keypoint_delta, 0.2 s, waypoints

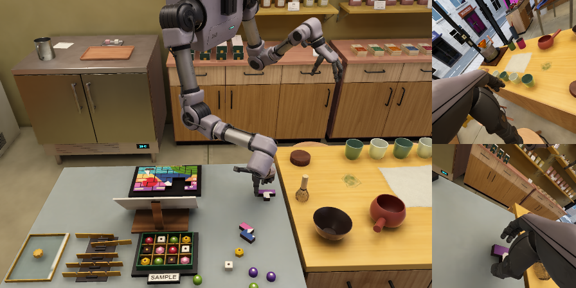R 155 902 1002, 0 100 0, 31 0 95, 55, tips 16 12 125, 24 82 125, 5 82 125, -11 40 66, -27 38 60. L 485 642 1454, 0 100 1, -83 0 56, 96, tips 15 12 123, 26 -105 124, 5 -106 125, -16 -106 122, -40 -102 103. Base. Camera 953, -1 57 82, 100 1 0

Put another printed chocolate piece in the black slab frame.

R509500500506499502492501497t500500500i500499500m500500500r500500500l500500500 L500500500 B500500500
